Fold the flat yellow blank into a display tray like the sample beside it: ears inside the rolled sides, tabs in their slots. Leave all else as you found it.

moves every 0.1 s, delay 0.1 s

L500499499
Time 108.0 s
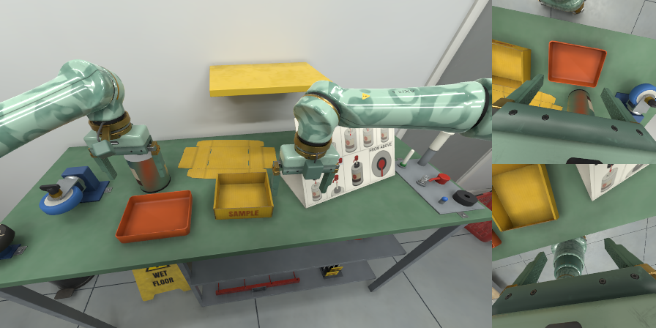C541 R532593326500600500600500507110e598528297 L433586333500600501400500493110e387545278

R500500499 B501501498
B504505494
L500500500 B508511488
B512516481
B516521476
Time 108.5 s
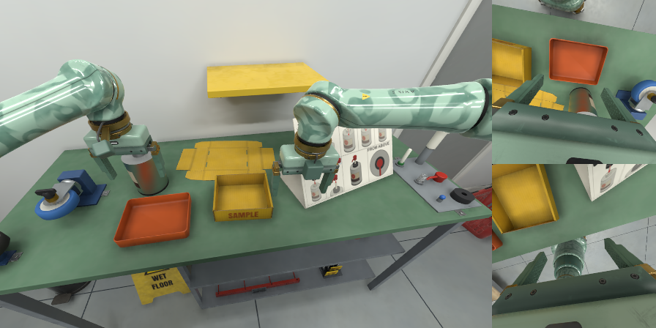C541 R532593326500600500600500507110e598528298 L433586333500600501400500493110e387545277

B519524471
B521527467
B523530464
R500499500 B525532463
B526532462
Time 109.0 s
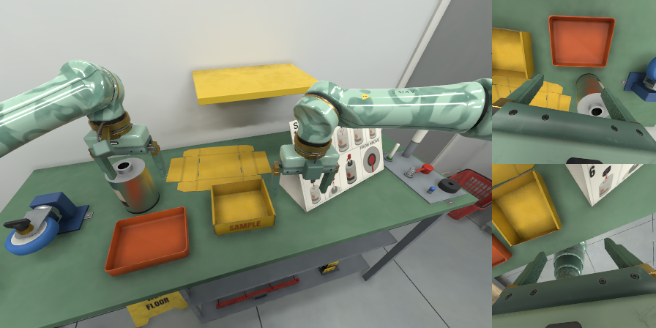C541 R532593326500600500600500507110e598528298 L433586333500600501400500493110e388545275

B525531462
B524530463
B523529466
B520526469
B517522473
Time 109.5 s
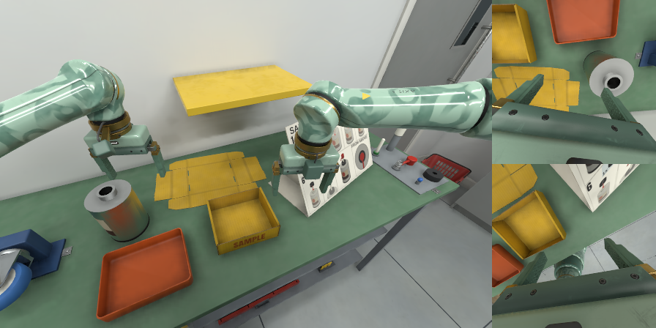C541 R532592326500600500600500507110e599528297 L433586333500600501400500493110e388545276

B514518478
B510514484
B506508491
hold
hold
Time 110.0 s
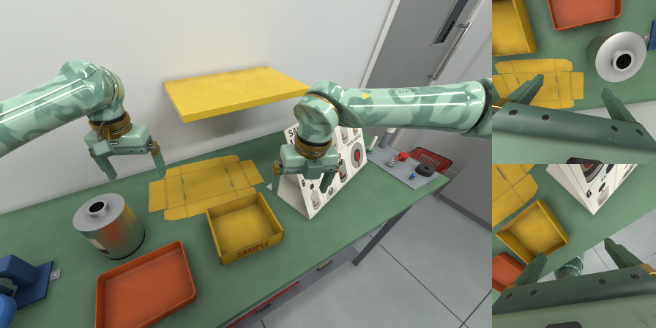C541 R533592326500600500600500507110e598527297 L433586333500600500400500493110e388545278

hold
R500499499 L500499499
hold
Re501503500 Le499502501
Re501505501 Le499503502
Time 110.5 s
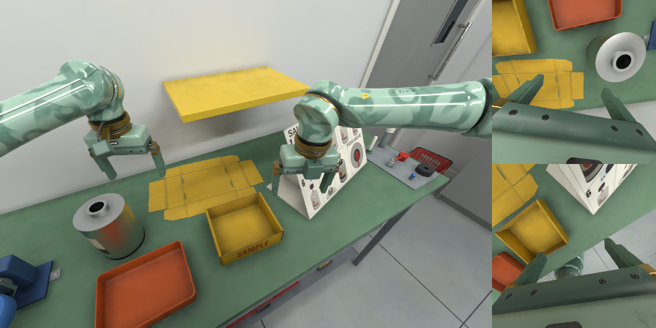C541 R533592326500600500600500507110e598527297 L433586333500600501400500493110e387545278

R500498500e501506501 L500499500e499504503
Re501506501 Le499504503
Re502507501 L500499499e498505503
Re502508501 Le498505504
Re502510502 Le498507504
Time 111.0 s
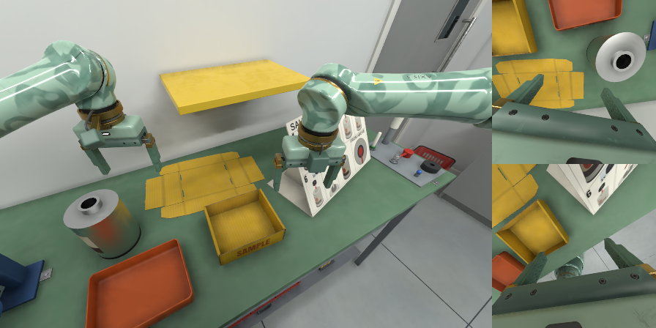C541 R533584323500600500600500507110e599523295 L433578331500600501400500493110e386539277

Re502510502 Le498506504
Re501510502 Le498506504
Re501511502 Le499507505
Re501512502 Le499507505
Re501512503 Le499507504
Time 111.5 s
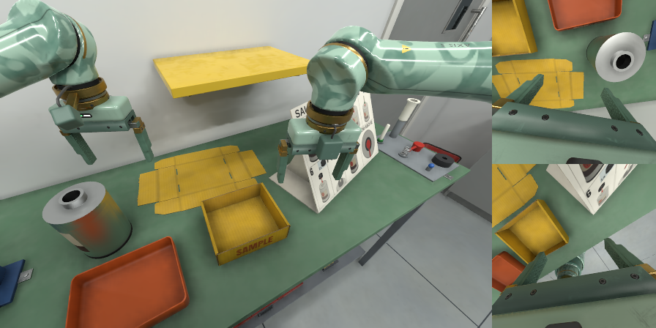C541 R533572319500600500600500507110e600517291 L434566326500600501400500493110e386531274

Re501510502 Le499506504
Re500510502 Le499506504
R501501500e500510503 Le500506504
Re500509502 L500500500e500504503
Re500507502 Le500503502
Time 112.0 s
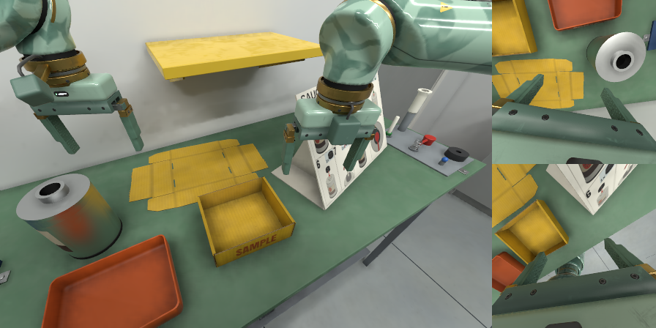C541 R533562314500600500600500507110e601512288 L434555321500600501400500493110e386525271

Re500507502 L500501499e500504502
Re499504501 Le501502501
R500501499
hold
hold
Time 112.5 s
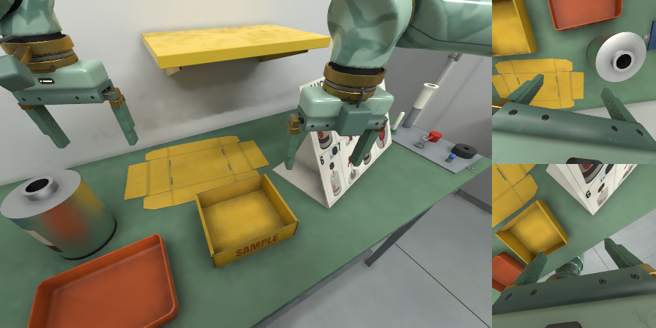C541 R534557312500600500600500507110e601510286 L434551319500600501400500493110e386521270

hold
hold
hold
L502501499500501500500
L506502498499505500500
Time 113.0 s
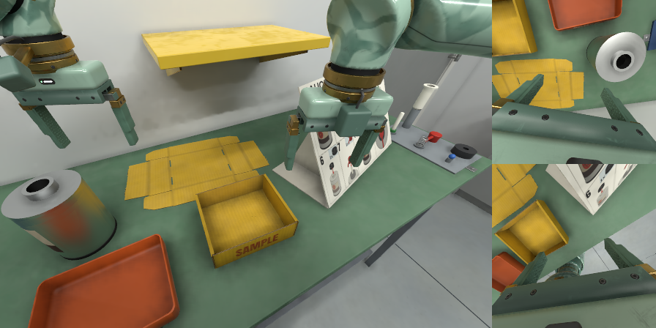C541 R534558312500600500600500507110e601510286 L434551319500600501400500493110e386521270

Re500500500 L512504497498510500500e505495503
L517507497498516499500e506491503
L521509496498520499500e507489504
L524512495498524499500e511487504
L526513494498527498500e512485504
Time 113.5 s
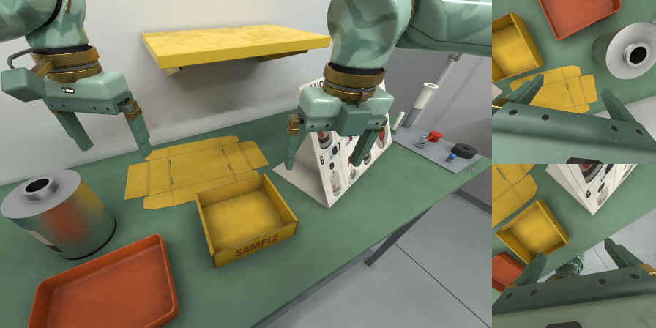C541 R534557312500600500600500507110e601511286 L443555318500600497402501520110e389518272

L526515494499529498500e514483504
L523517496500530498500e514481502
L520517498500531498500e513482501
L517517498501530498500e514484502
L514517499502528499500e514484501
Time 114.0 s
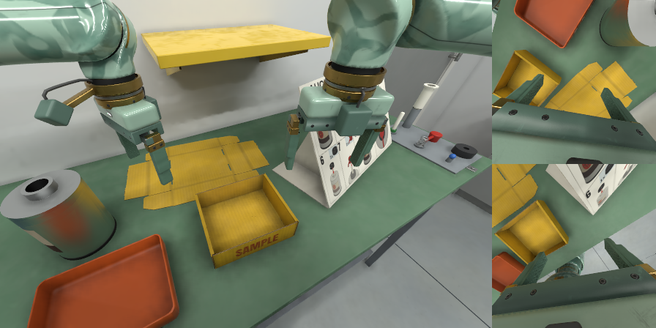C541 R534557312500600500600500507110e601510286 L455564316501600495427504569110e396509274

L510515501502525499500e512483498
L506512502502522499500e510486498
L503509502503518499500e508489498
L502507501503514500500e506493499
L501505501502509500500e504495499
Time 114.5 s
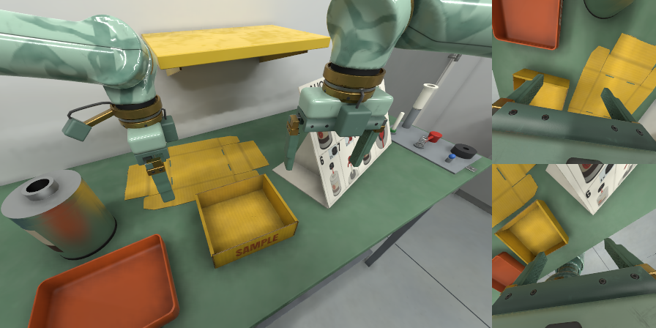C541 R534557312500600500600500507110e601510286 L459571316500600499461501592110e402501273

hold
hold
hold
hold
R489505504503499504475 L500502500500500500475
R476510509505497507460 L499505500500500500460
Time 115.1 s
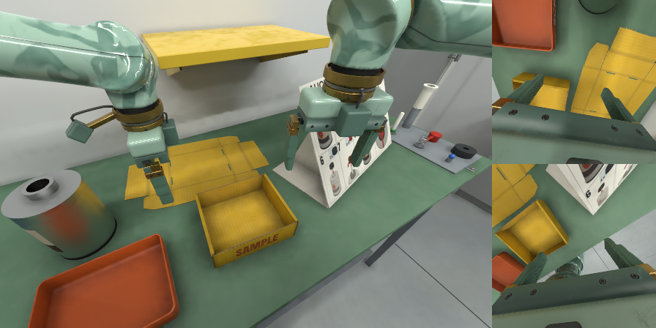C541 R534557312500600500600500507110e601510286 L459572317500600500466500594110e403500273

R465515514506496509460 L499508501500500500463
R459518517507496510460 L499510502500500500466
R456520518507496510500 L500511501
R455520518507496510460 L501512501500500500464
R455520518507496509460 L501514501
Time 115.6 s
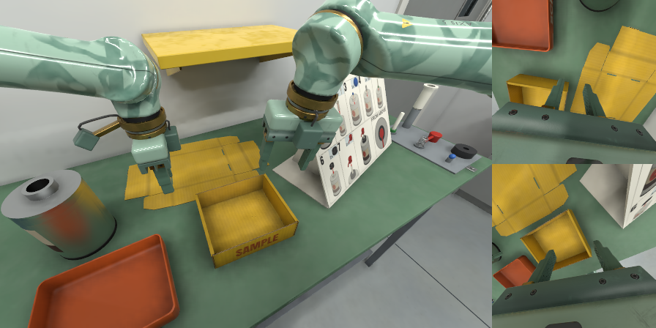C541 R515566319484598510598514514070e593518294 L459577317500600500467500594036e403502275

R455520519507496509460 L501516501
R456520521507497510460 L502517501
R459521524507497510500 L503517501
R464524528508496510500 L503516501
R469526533507496510500 L502515501
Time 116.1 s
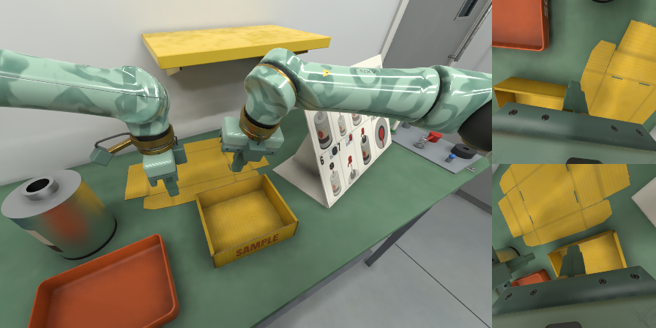C541 R492577331467592520593528523000e580529301 L460586318500600500467500594000e404507278

R475526537505497507500 L502514500
R478526539504499504500 L503513500
R477524539 L502511500
R477520539501500501500 L502510500
R479514534 L501508500
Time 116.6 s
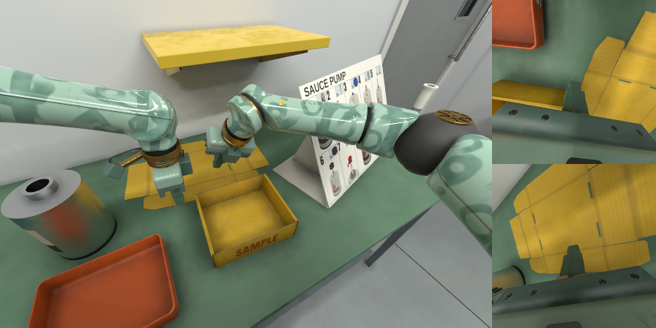C541 R478591350457587525589535529000e566542304 L462593319500600500467500594000e405511281

R484508525 L501506500
R491503514 Le503499501
hold
hold
hold
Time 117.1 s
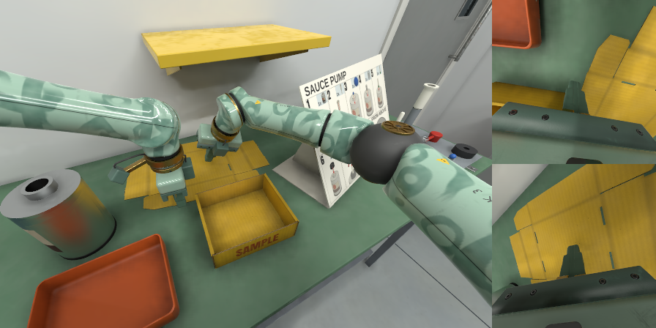C541 R471595362457587525589536530000e552545304 L462596319500600500467500594000e406512282

hold
R500507501 L500511500
R500514502 L500520501
R500517502 L500517502500501501500
R500513501 L500509501
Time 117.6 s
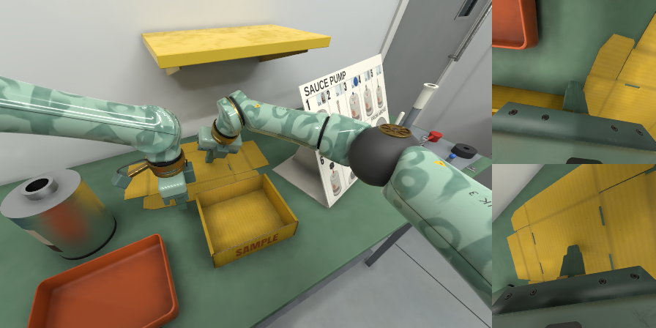C541 R471598362457587525589536530000e551547304 L462600319500600500467500594000e407514283

R501509499 L501503499500500500500
R501509499
L500503499
hold
hold
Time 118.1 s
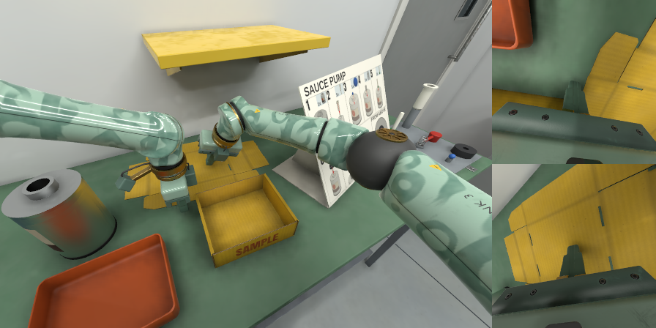C541 R470600363456586526588536530000e551548304 L462602320500600501467499594000e407516284

R500510499 L499502503
R500511499 L497502507499499500500
L496501509
L497500508
R501511499 L499499505
L500496503
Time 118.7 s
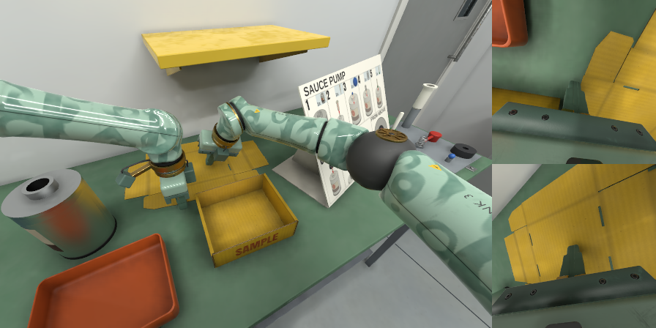C541 R470600363456586527588536530000e551548304 L461602322500600499466501594000e407516284

L499492503
L499488504
L498486506
L499487506
L501496499
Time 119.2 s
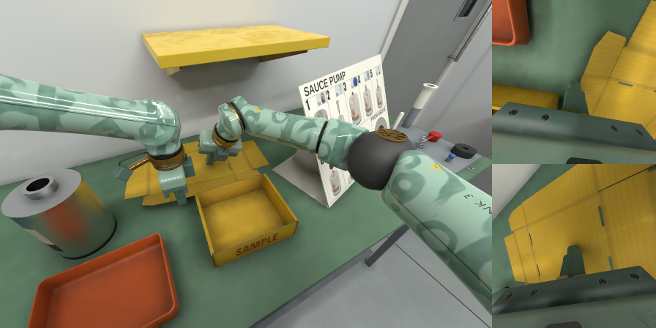C541 R470600363456586527588536530000e551548304 L461598323500600499466501594000e407515284

L504506492
L503514493
L500516500
L498510505
L497502507501500500500
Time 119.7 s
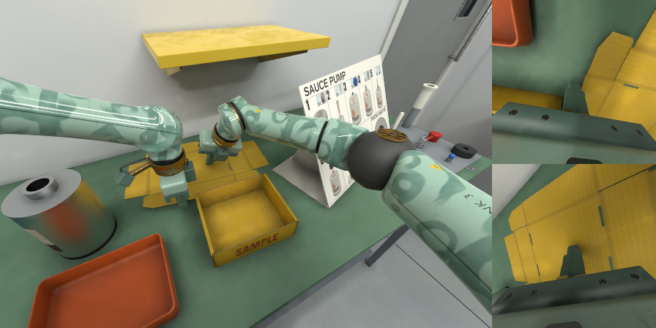C541 R470600363456586526588536530000e551548304 L461601321500600500466500594000e407516284

L498494506505500502500
L498488506509500502500e502485495
L497485508513501499500
L496484511515501495500
L495484514515502492500
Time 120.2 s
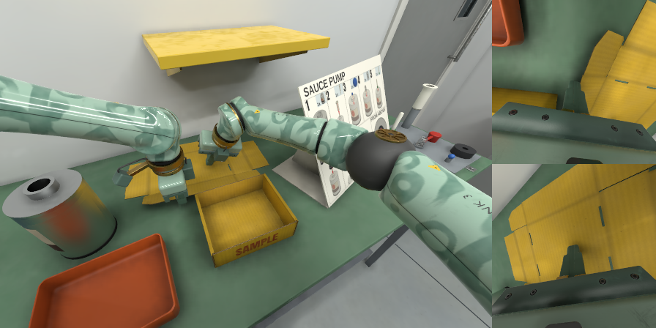C541 R470600363456586527588536530000e551549304 L460598324499599512467489594000e405512282

L494485518514503489500
L493489522512504487500
L491493525510503488500
L491497526506502492500
L491502524503501495500
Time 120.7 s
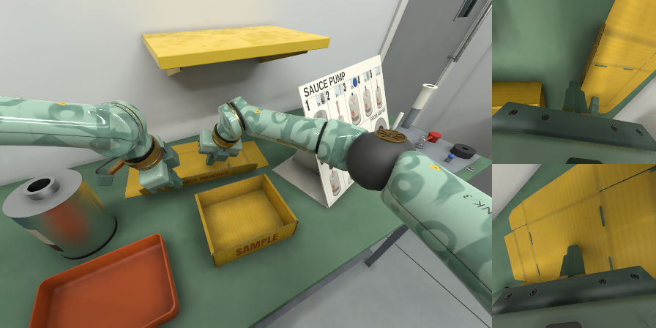C541 R470600363456586527588536530000e551549304 L457591333519592534468474591000e391517274

L492507521
L493511517500501500500
L496508506499507503500
L499504496498513506500
L500501489498516508500
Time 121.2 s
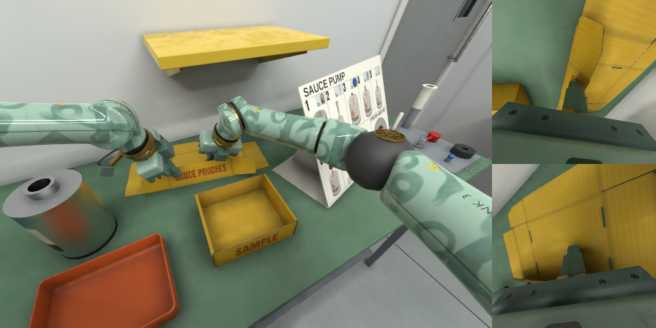C541 R471600363456586526588535530000e550548304 L454593342524591534472473592000e390522275

L500499485498516508500
L499498482497516507500e499493497
L498499480497517507500
L496501479497517507500
L493503479497516507500
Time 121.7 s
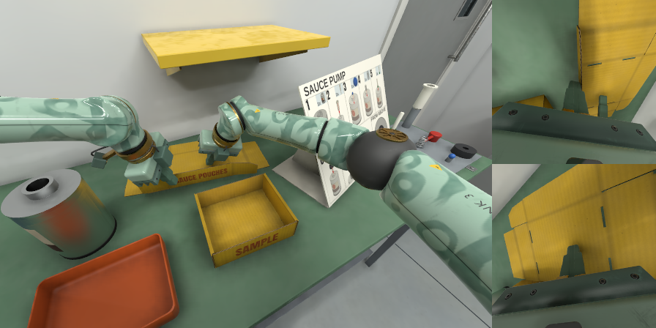C541 R471600363456586526588536530000e551548304 L454592333520595524505475597000e390520274

L490504481497516507500
L488506483497516507500
L487506487497516507500
L486505490497517507500
L487504493497517507500
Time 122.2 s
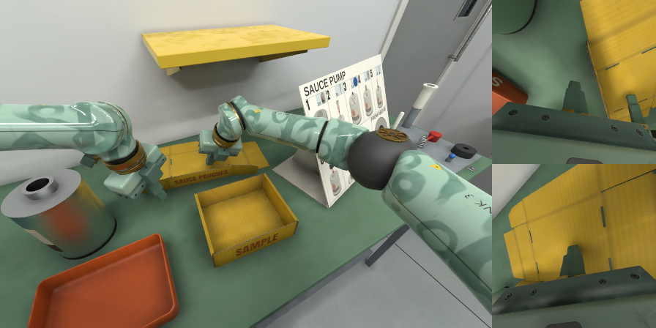C541 R471600363456586526588536530000e551548304 L448594323513598515537482591000e387520271

L489503495498515507500
L493502498499509504500
L497501500499503502500
hold
hold
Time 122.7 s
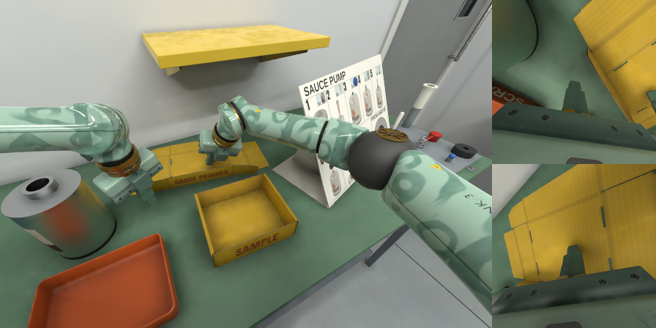C541 R471600363456586526588536530000e551548304 L444595320506599510556489582000e386521271

hold
hold
hold
L500501502
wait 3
L493498512500499499500e502498501
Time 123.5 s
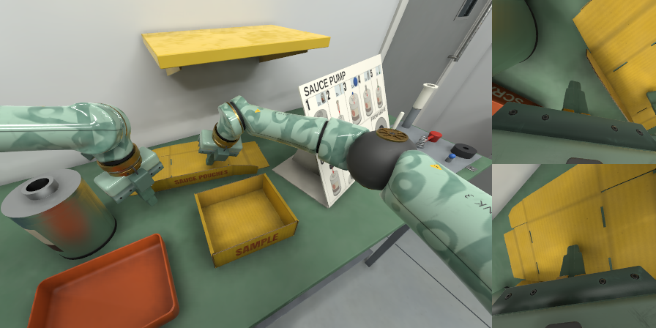C541 R471600363456586526588536530000e551548304 L444595321505599509556489582000e386521271

L487495524500498498500
L485493528500497498500
L486494528500496498500
L490497531500493497500
L496501534500490495500
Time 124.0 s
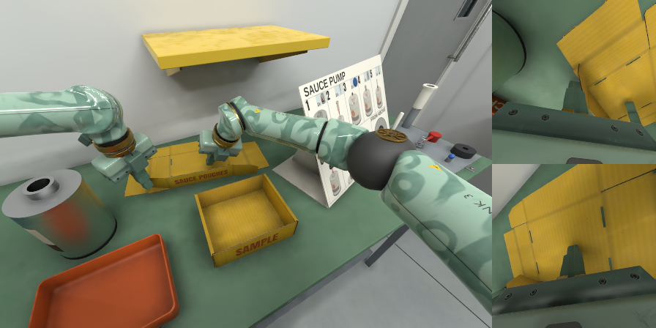C541 R471600363456586526588536530000e551548304 L438593331508599509552488584000e387522273

L506505532501488492500
L514506529502488490500
L521506523502488488500
L525505516501488487500e506508506
L525505508501489487500e503506504
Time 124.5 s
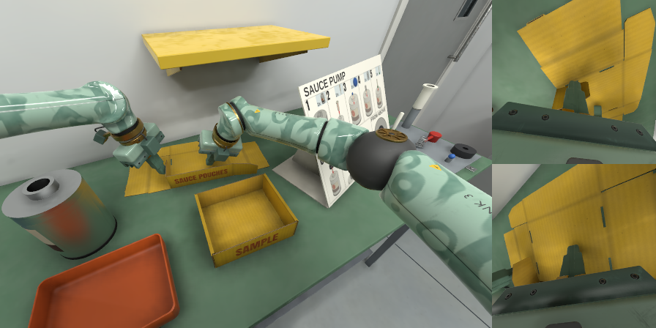C541 R471600363456586526588536530000e551548304 L444595347524596514529480594000e393527279

L523505502500489489500
L518505499498489491500
L511502501498489493500
L502495511499492497500
L495489523500494501500
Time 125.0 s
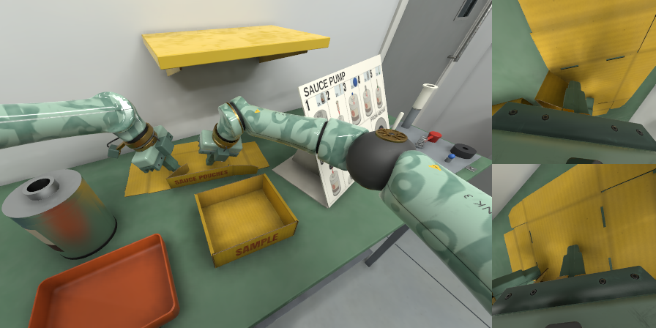C541 R471600363456586526588536530000e551548304 L453597349536591518505478597000e394530280

L487490537500491505500
L479495546501486508500
L474502550502484509500e535502519
L473509548502483510500
L478516540502483511500
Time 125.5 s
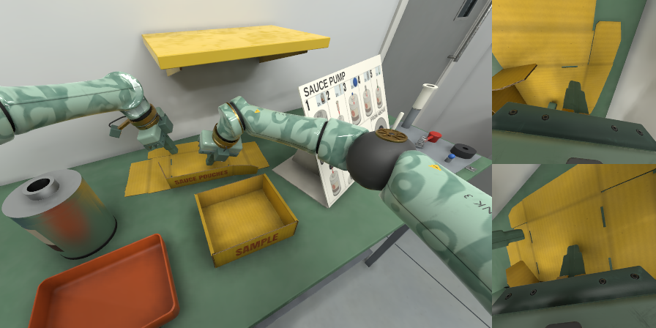C541 R471600363456586526588536530000e551548304 L443594370521594526486477596000e406530287

L486521530502484510500
L493519517502490507500
L497514507
L498508502
hold
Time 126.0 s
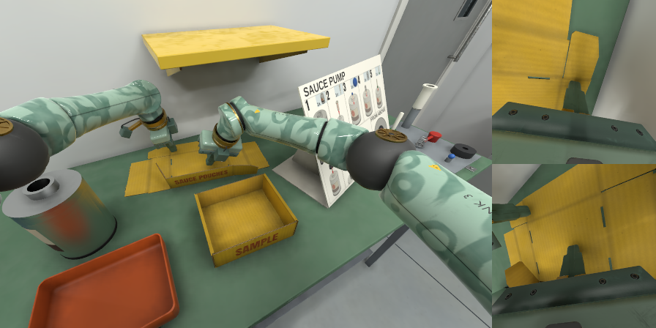C541 R471600363456586527588536530000e551548304 L439601380505595530472473592000e422538294

hold
R500509496499499499500 L497505497500498500500
R500507492499497499500 L496505491500496500500
R501506486498494499500 L495506481499494501500
R501506481498491499500 L494506472499492501500
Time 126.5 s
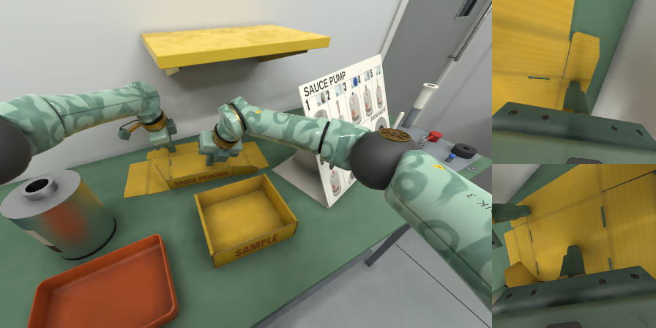C541 R470600361455586526587536533000e552548304 L438601378504595531468472590000e419535292

R501506481498490499500 L494507468499491500500
R501506481498490499500 L495507469498491500500
R501506485499492499500 L497508474497493500500e483493490
R500506489499495499500 L498507481498495500500e487500494
L499501489e491502496
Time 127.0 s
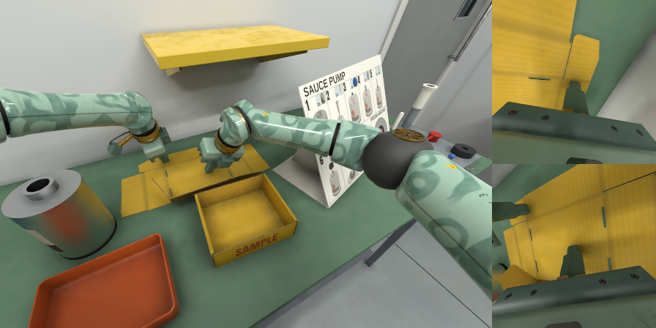C541 R471600353452586518581535546000e558549305 L436601365499595532455471584000e406526287

L499495496497499500500
R500506498 L496493507495499502500
L493493517492499504500
L493495521490498505500
L493495519491498505500
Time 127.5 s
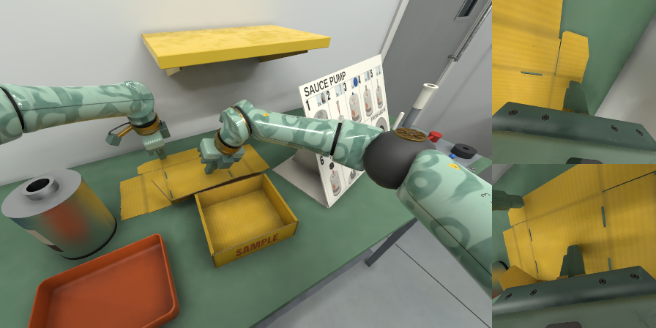C541 R471600353452586518581535547000e558548304 L434598368495597523453477586000e409528288

L496497511495499503500
hold
hold
hold
hold
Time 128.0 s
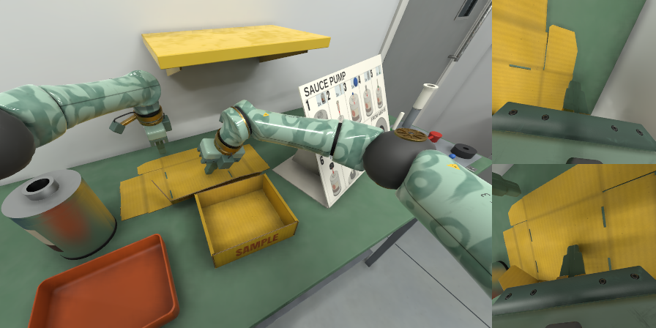C541 R471600353452586518581535547000e558548304 L433597372491598516453481586000e421533293

hold
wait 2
R500508498 L499502508500502500500
R500510498 L498505514500504500500
R500511498 L499510510
L500512504
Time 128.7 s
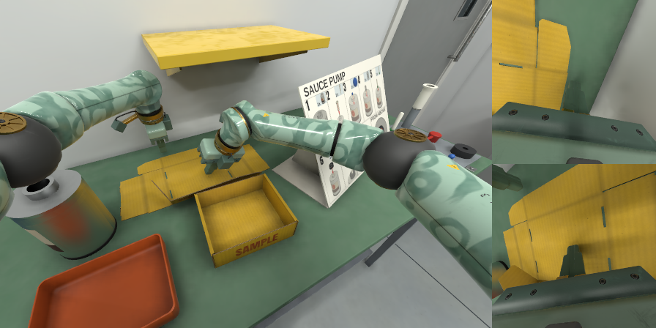C541 R471600353452586518581536547000e558549305 L432599375492598517456481588000e426537294

L500511502
L499508501
hold
hold
L501502497
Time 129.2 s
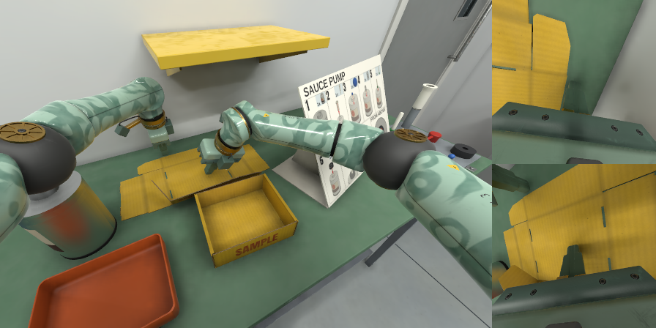C541 R471600353452586518581536547000e558549305 L432602376492598517456481588000e429540295

L503502493
L504502492
L503501494
L502499497
L502497497
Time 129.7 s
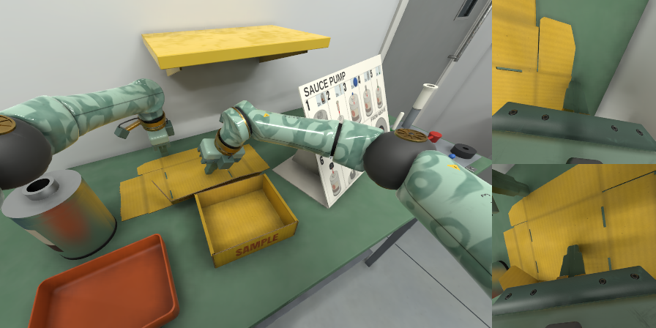C541 R471600353452586518581536547000e559549304 L433602374491598518456480588000e423537294

L502492497
L503489497
L504487496
L505488496
L502496503
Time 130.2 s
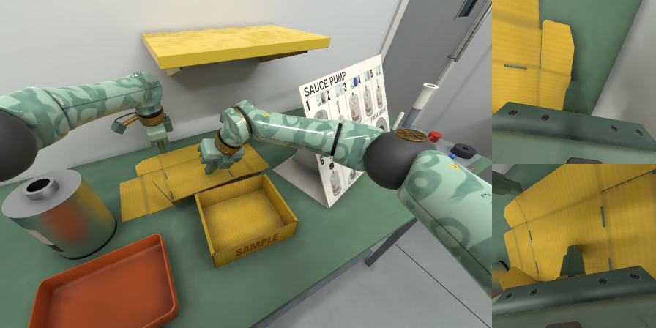C541 R471600353452586518581535547000e559549304 L433598373490598518456480587000e421534293

L498506510
L497514507
L499516501
L502510496
L503503494e490491498
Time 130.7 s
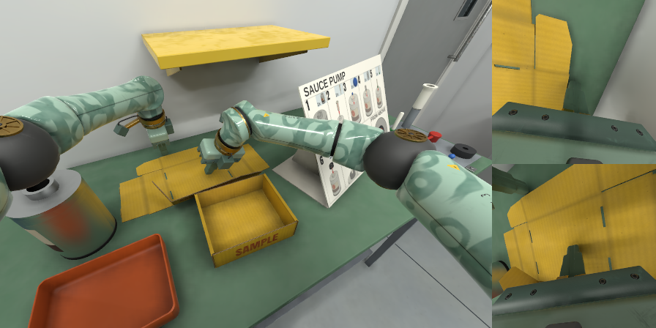C541 R471600353452586518581536547000e559549305 L433602374491598517456481588000e425538294

L502494495
L503488495499500499500
L505485494501501495500
L506484491503502490500
L508484487504503487500
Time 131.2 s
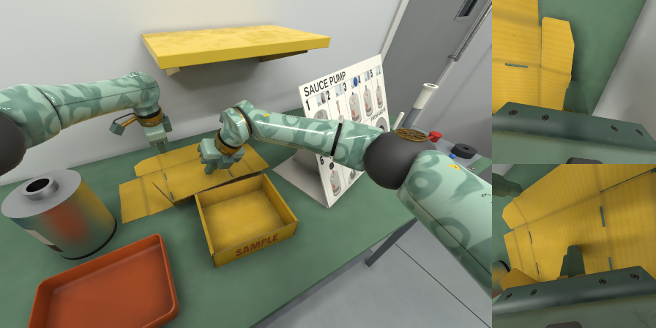C541 R471600352452586518581536547000e559548304 L434597371495598519456481588000e419532292

L510486484505503486500
L512489480506503485500
L513493476505503485500
L512499476503503490500e472495481
L511504478501502495500
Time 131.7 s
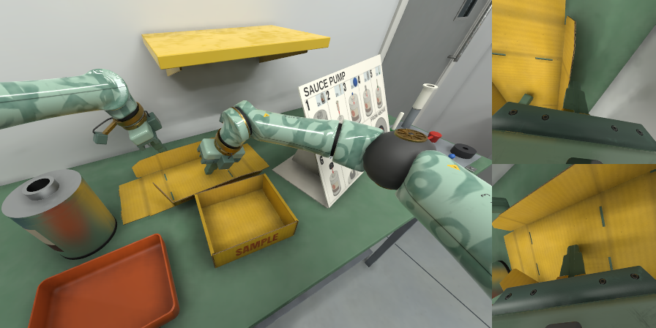C541 R471600353452586518581536547000e559549305 L439590362520593530455482588000e398527282

L510508481
L506511486500501500500
L495507502501504504500
L483502519501508507500
L470502527502510509500
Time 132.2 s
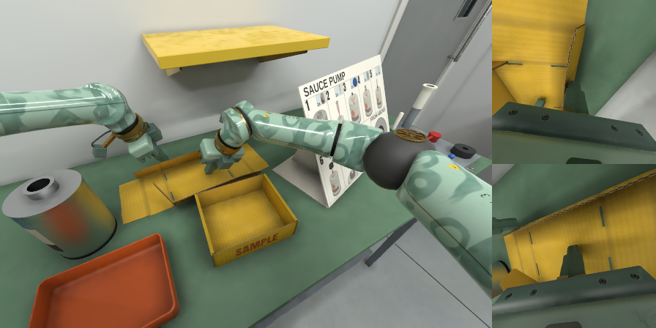C541 R471600353452586518581536547000e559549305 L440592358521593531460479589000e393526279

L461507523502510509500
L460508511503510509500
L465508500503510508500
L479505497502506506500e492499494
L492502499
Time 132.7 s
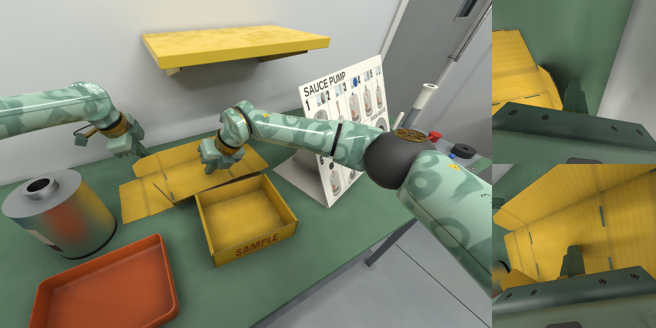C541 R471600353452586518581535547000e559549305 L422596364512594531481471594000e393531279

hold
hold
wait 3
L500501502
hold
hold
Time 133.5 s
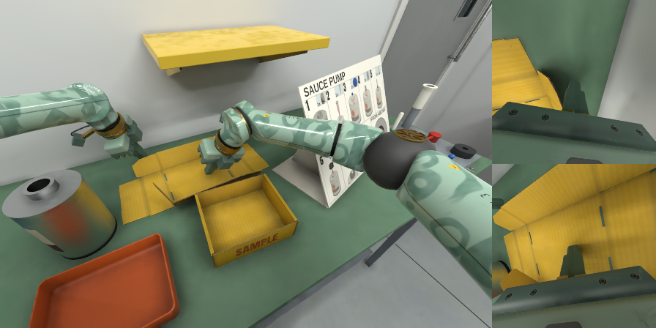C541 R471600353452586518581536547000e559549305 L421596364511594532481470594000e392530279

hold
L502498489498502499500
L505495478497503498500
L506494474496504498500
L507495474496505498500
